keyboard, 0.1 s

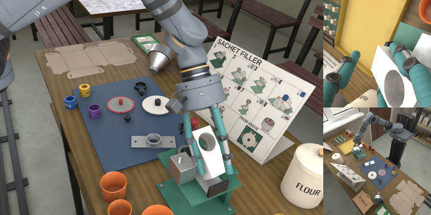R 158 493 450, 30 81 -51, -95 31 -6, 61. Base. Camera 710, 4 60 80, 100 -7 0

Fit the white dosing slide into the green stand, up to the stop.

> a1 r3 w4 k3 q1 l2 x10
